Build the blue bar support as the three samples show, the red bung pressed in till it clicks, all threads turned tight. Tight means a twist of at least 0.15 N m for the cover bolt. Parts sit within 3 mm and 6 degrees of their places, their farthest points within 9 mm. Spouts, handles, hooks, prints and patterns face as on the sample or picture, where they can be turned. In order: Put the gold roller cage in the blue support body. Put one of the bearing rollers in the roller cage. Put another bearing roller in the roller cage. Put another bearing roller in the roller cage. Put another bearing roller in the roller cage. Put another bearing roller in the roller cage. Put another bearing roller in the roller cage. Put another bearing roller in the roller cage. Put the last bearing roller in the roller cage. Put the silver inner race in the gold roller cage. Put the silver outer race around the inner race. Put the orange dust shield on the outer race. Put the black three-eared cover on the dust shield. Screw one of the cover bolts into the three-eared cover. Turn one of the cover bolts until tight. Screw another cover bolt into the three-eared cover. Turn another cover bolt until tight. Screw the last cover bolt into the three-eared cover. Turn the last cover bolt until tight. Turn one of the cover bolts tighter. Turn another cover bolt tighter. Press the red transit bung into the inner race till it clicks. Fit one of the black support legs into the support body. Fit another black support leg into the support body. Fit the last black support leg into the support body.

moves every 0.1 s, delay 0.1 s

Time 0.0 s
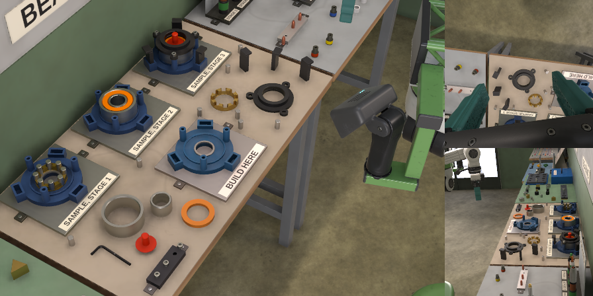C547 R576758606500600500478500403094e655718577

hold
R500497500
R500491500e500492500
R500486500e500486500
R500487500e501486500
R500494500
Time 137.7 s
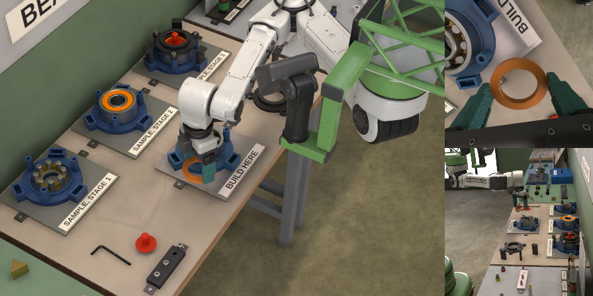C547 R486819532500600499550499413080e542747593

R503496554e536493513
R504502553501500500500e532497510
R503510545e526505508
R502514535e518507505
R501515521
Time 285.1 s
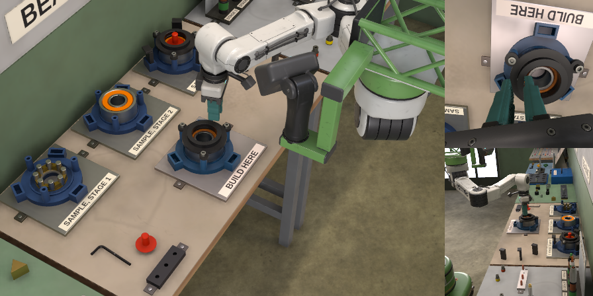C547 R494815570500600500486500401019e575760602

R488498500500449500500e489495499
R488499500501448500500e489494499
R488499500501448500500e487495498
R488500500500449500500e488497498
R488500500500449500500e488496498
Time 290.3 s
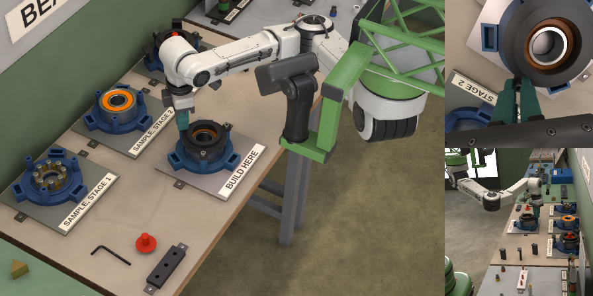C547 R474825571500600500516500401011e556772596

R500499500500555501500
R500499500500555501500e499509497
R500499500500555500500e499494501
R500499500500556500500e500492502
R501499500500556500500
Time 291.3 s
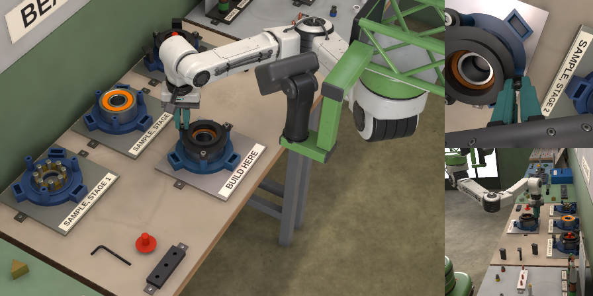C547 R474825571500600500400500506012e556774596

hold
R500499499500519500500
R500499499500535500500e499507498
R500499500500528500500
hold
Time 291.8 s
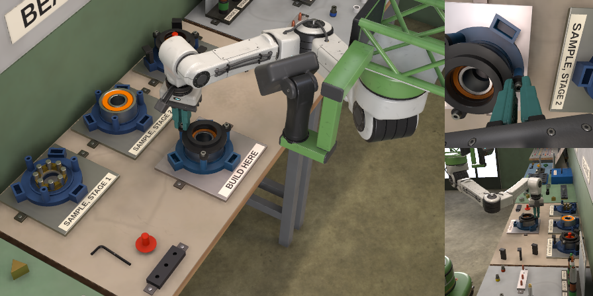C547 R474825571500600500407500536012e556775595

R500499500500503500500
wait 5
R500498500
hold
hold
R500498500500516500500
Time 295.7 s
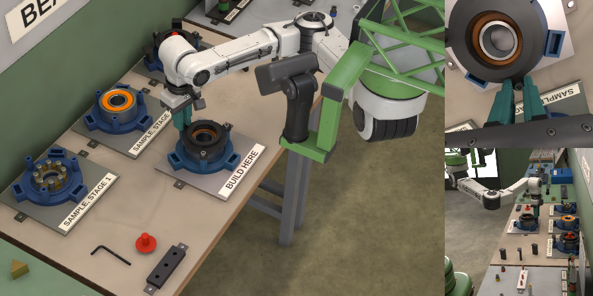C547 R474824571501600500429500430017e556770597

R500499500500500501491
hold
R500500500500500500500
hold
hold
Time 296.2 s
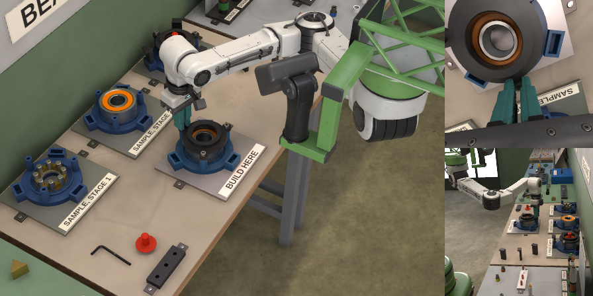C547 R474824571500600500429500429012e556770597

hold
R500500500500520500494e500500500
R500500500500536500500
R500500500500528500500
R500500500500511500500
hold
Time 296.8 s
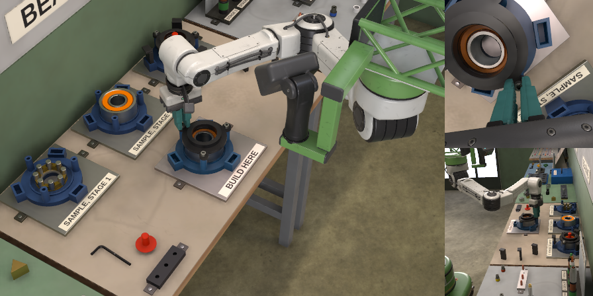C547 R474824571500600500410500456012e556771596

R500500500500501500500
hold
R500500500500500500510
R500500500500500500504
hold
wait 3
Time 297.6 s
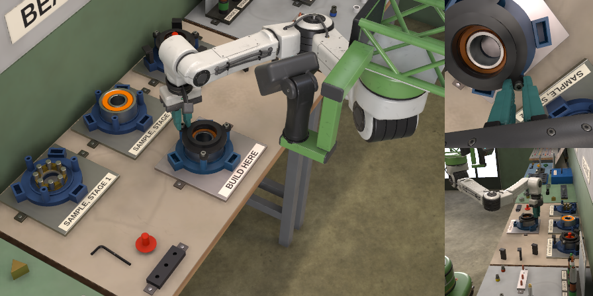C547 R474824571500600500409500458016e556771596

hold
R500494500
R500488498
R499480491
R496476481500500500514
R492480466e480488495
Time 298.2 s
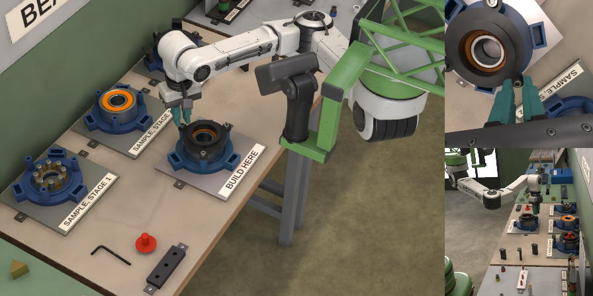C547 R473818568500600500409500458016e555769597

R489488454e471491490
R488494447e467497486
R487498445e465500483
R487501445e465501481
R488503446
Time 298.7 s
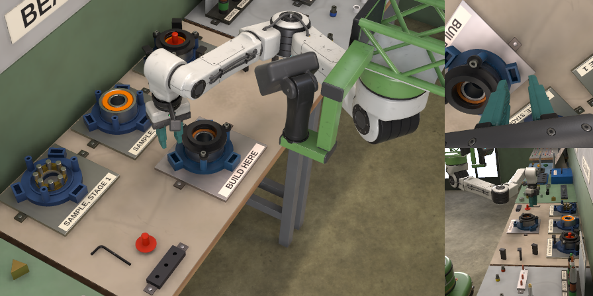C547 R467814543500600500409500458030e540766591

R488505446
R487507446
R487508446e466503471
R488509447e467501469
R488512447
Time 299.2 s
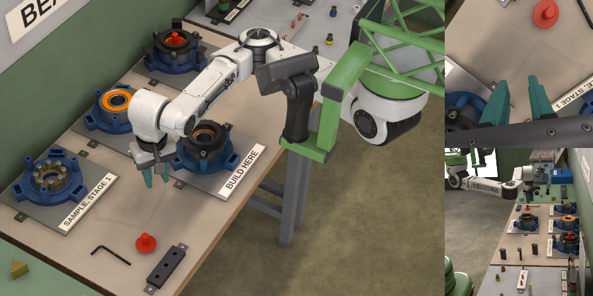C547 R460817514501600500409501458030e521768577

R488515449
R490517456
R492518466
R495516479
R498512489
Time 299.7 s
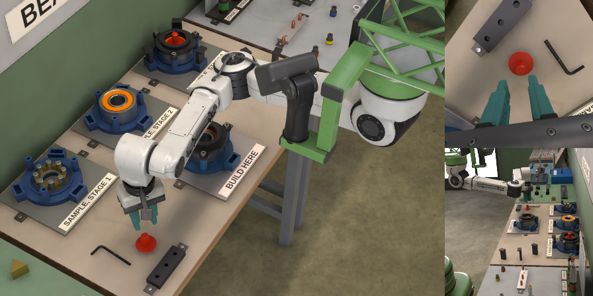C547 R454826492501600500409501458030e507772560

R499506497e499500498
R500502499
hold
hold
R501502500
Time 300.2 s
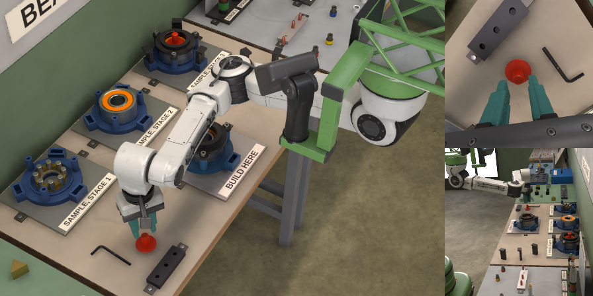C547 R454828490500600500409500458030e506773558

R502506500
R502512500
R501517500
R500520500
R500520500500500500479
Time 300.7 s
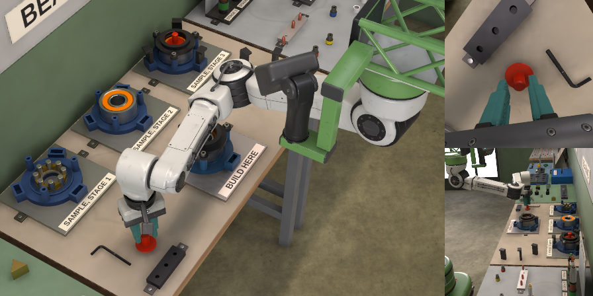C547 R455834490500600500409500458030e507776558

R500515500
R500509499
hold
R500501500
hold
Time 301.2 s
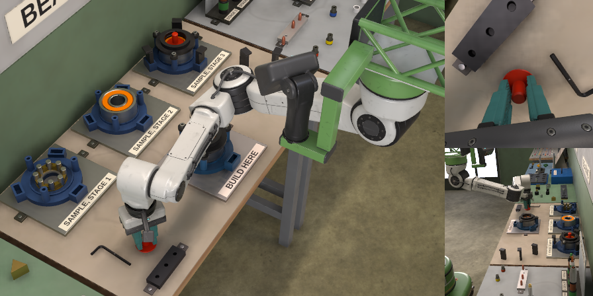C547 R455840490500600500409500458021e508780557

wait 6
R501501500
hold
hold
hold
R500495500e498493501
R501488501
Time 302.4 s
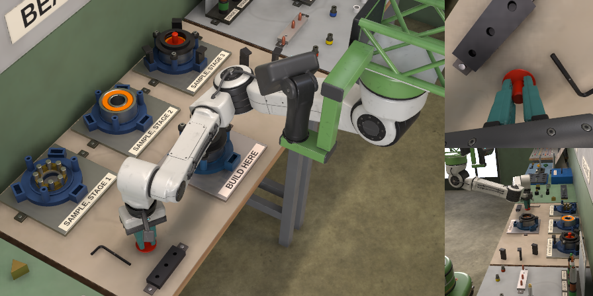C547 R455840490500600500409500458017e508780557

R502477504
R505470511
R511468524
R517472537e521487533
R520476545e527488537
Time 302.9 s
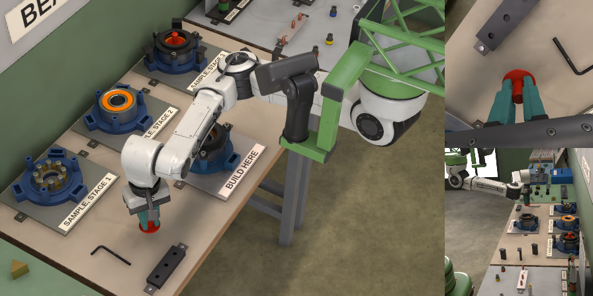C547 R458827497500600500409500458017e510774563

R521479547e531489537
R522482549e534489536
R522484549
R522487549
R522488549e541491529
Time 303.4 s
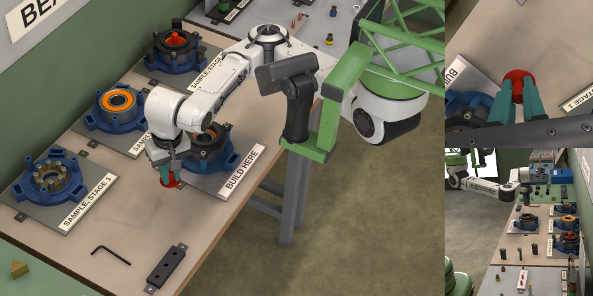C547 R470817522500600500409500458017e527769582

R523490550e543476529
R522491550e544476526
R522494550e546488522
R522497549e545498517
R520502543e538500512
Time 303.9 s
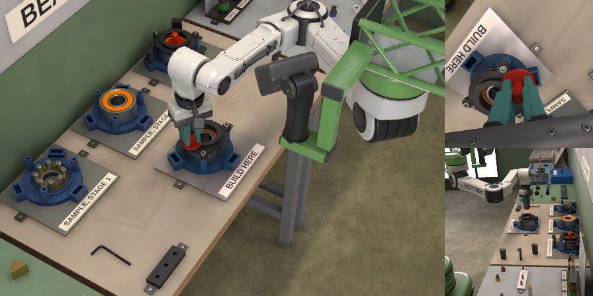C547 R482813549500600500409500458017e551761596

R516506535
R510509523
R505509511
R501506503
R500502501
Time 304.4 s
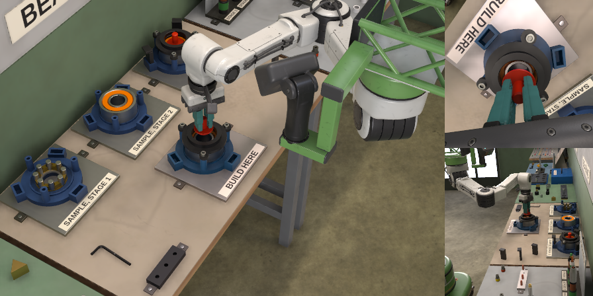C547 R488816562500600500409500458017e565763600

hold
hold
R501503500
R501507499
R500511499
R500514499
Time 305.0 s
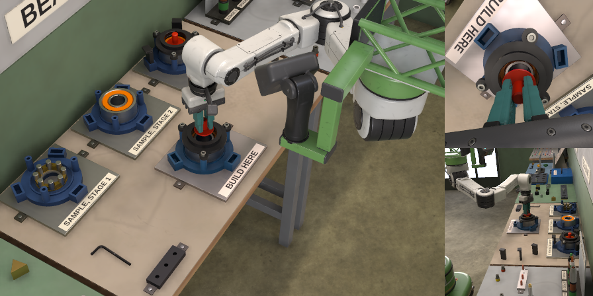C547 R488818562500600500409500458017e565764600

R500512500
R500509500
R500507500
R500506500
R500506500
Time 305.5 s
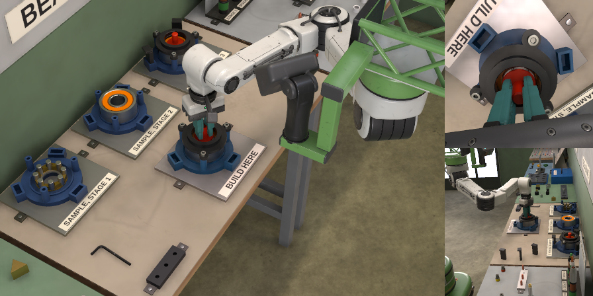C547 R488824562500600500409500458017e565768599

R500506500
R501506500
R501509500
R501511500
R501512500
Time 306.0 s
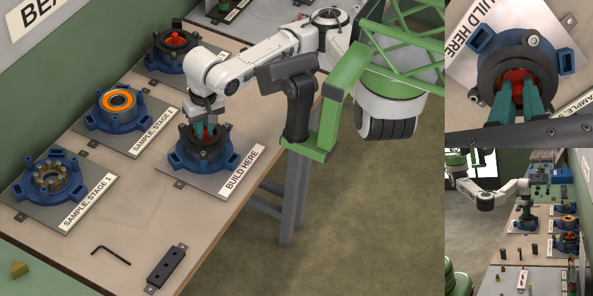C547 R488826562500600500409500458017e566769599

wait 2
R501509500
R501506500
R501503500
R501501500500500500510e499496500
R501500500500500500509
hold
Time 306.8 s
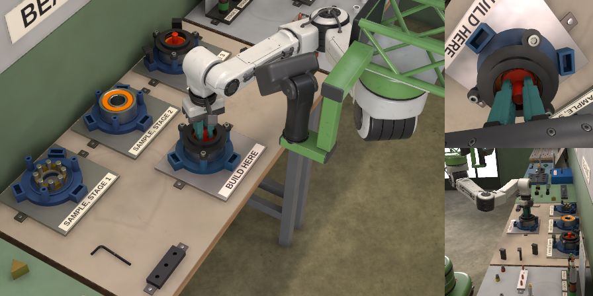C547 R488826562500600500409500458017e566769599

hold
hold
hold
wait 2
R500494500
R500487500
